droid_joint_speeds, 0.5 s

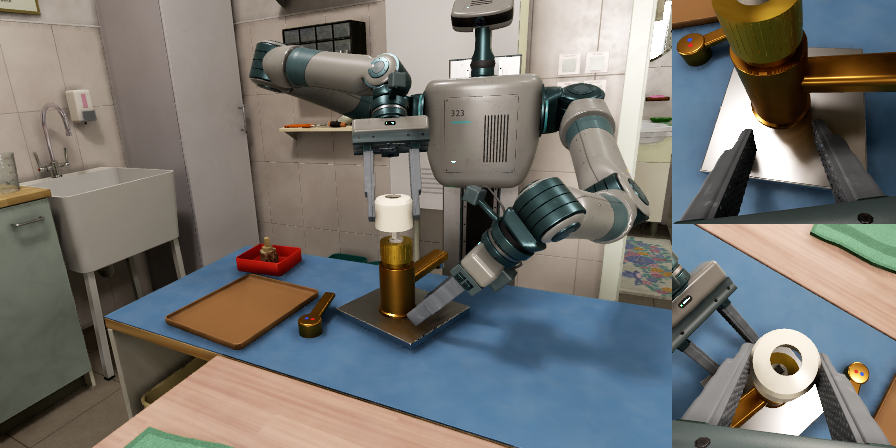R joints 115 33 -108 106 -104 62 65, 718 -106 193, 57 15 -81, 25 -97 0, 60. L joints 67 5 -40 52 -98 93 -69, 730 -53 32, -17 -67 -73, -97 25 0, 58. Torso joints 601. Base. Camera 1423 54 400, -90 -33 -30, -33 94 -6

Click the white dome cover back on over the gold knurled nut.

[-0.02, 0.00, -0.04, 0.01, -0.03, -0.04, 0.01, 0.61, 0.00, 0.00, 0.00, 0.00, 0.00, 0.00, 0.00, 0.55, 0.001, 0.000, 0.000, 0.000]
